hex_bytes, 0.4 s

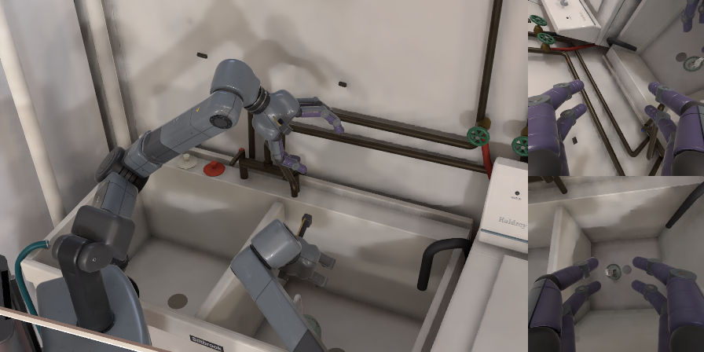R 18 1288 1246, 22 81 54, 88 7 -47, 54, tips 22 -37 176, 22 36 176, -22 36 176, -22 -36 176. L 53 1061 1412, 65 75 13, -70 66 -28, 103, tips 22 61 176, 22 -62 176, -22 -61 176, -22 61 176. Camera 1699, -4 63 77, 100 6 0

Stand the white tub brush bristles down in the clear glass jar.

done
